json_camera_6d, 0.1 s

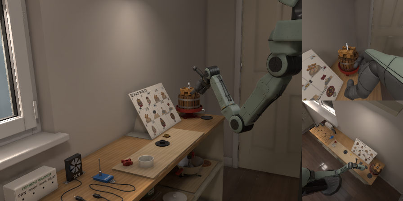R 273 -45 1938, -54 69 47, 46 -23 86, 28, tips 22 23 130, 22 88 130, 8 53 90, -13 49 80. Camera 1408, -4 -97 -22
{"arm": {"position": [0.273, -0.045, 1.938], "rotation": [-0.703, -0.683, 0.197, 0.459, -0.225, 0.859], "gripper": 0.028, "thumb": [0.022, 0.023, 0.130], "index": [0.022, 0.088, 0.130], "middle": [0.008, 0.053, 0.090], "ring": [-0.013, 0.049, 0.080]}}

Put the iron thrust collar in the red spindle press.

{"arm": {"position": [0.258, -0.020, 1.893], "rotation": [-0.714, -0.674, 0.191, 0.436, -0.214, 0.874], "gripper": 0.023, "thumb": [0.022, 0.026, 0.128], "index": [0.022, 0.086, 0.130], "middle": [0.008, 0.053, 0.089], "ring": [-0.013, 0.049, 0.079]}}
